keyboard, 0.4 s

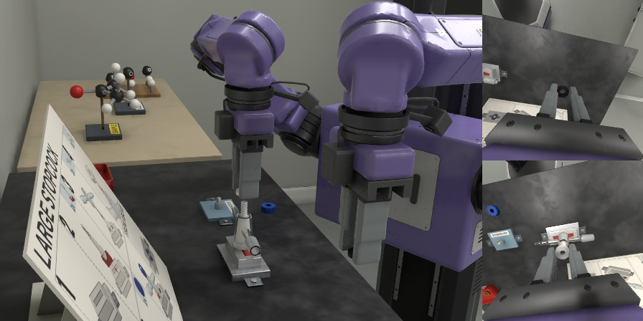R 15 313 799, 0 100 1, 28 1 -96, 26. L 136 283 556, 0 100 0, 28 0 -96, 23. Base. Camera 444, 1 32 95, 100 -3 0

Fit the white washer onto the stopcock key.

R> f2 x6 L> x6
